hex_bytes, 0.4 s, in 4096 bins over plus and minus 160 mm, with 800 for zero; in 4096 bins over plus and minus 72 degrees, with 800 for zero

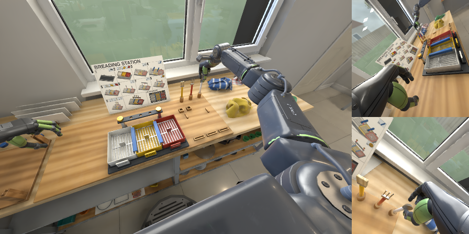R 171 404 692, 0 100 0, -29 0 96, 14, tips 15 26 124, 15 67 125, 6 44 75, -10 40 66, -22 39 59. L -476 389 232, 14 97 21, -55 25 -80, 41, tips 15 -19 124, 24 -75 125, 6 -75 125, -10 -40 66, -21 -39 59. Base. Camera 1370, 0 75 66, 100 0 0

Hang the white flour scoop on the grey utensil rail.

800800800800800800EB37FE8368008067C380180080080080080080080080080080080080080080080091F800800800800800800800800800800800800800800800800800800
